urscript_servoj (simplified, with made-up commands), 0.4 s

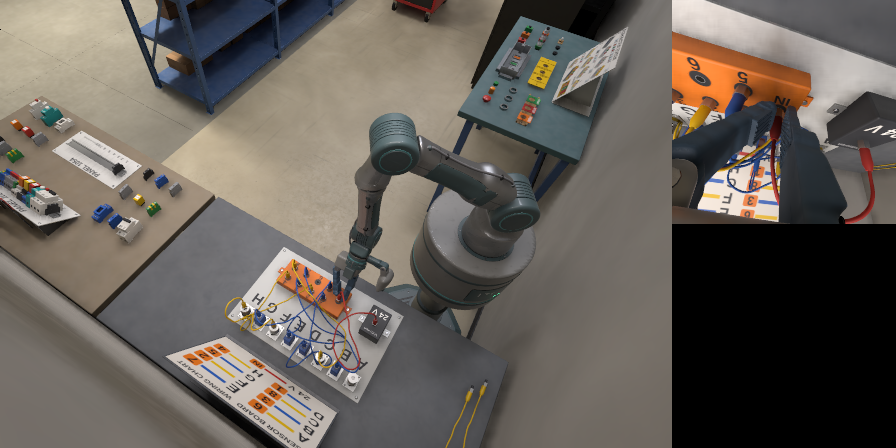R joints 105 55 129 -58 -34 -1, 34 -445 60, 39 -35 -85, 71 70 4, 11. Torso joints 400. Base. Camera 493 -655 1254, -52 18 -84, 25 97 5
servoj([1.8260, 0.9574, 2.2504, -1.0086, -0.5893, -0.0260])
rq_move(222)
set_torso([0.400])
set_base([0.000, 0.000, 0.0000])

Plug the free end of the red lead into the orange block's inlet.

servoj([1.8168, 0.9829, 2.2282, -1.0023, -0.5774, -0.0207])
rq_move(255)
set_base([0.000, 0.000, 0.0001])
